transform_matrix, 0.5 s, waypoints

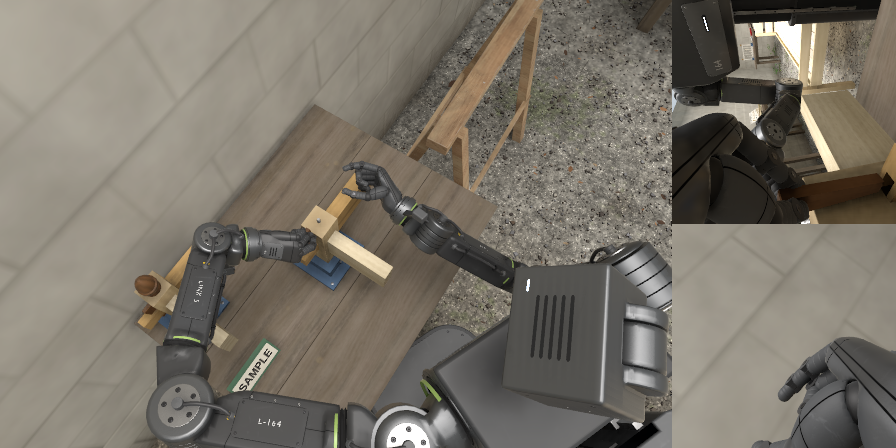R 516 28 298, 54 82 17, 83 -55 5, 23, tips 13 15 105, 13 64 105, 6 37 62, -8 33 55, -18 33 50. L 473 158 250, 29 -73 -62, 89 45 -11, 4, tips 13 -28 104, 19 -43 106, 5 -45 105, -9 -36 47, -18 -35 43. Base. Camera 142 232 1147, 33 -15 -93, -53 -85 -6
right matrix: -0.140 0.831 0.538 0.516 -0.115 -0.554 0.825 0.028 0.983 0.053 0.173 0.298; gripper: 0.023; thumb: 0.013 0.015 0.105; index: 0.013 0.064 0.105; middle: 0.006 0.037 0.062; ring: -0.008 0.033 0.055; little: -0.018 0.033 0.050
left matrix: -0.361 0.887 0.288 0.473 0.522 0.448 -0.726 0.158 -0.773 -0.111 -0.625 0.250; gripper: 0.004; thumb: 0.013 -0.028 0.104; index: 0.019 -0.043 0.106; middle: 0.005 -0.045 0.105; ring: -0.009 -0.036 0.047; little: -0.018 -0.035 0.043
base: 0.000 0.000 0.000

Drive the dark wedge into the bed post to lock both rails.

right little: -0.018 0.033 0.049
left matrix: -0.361 0.887 0.288 0.473 0.522 0.448 -0.725 0.158 -0.773 -0.111 -0.625 0.243; gripper: 0.000; thumb: 0.018 -0.050 0.095; index: 0.018 -0.034 0.101; middle: 0.004 -0.038 0.101; ring: -0.009 -0.035 0.047
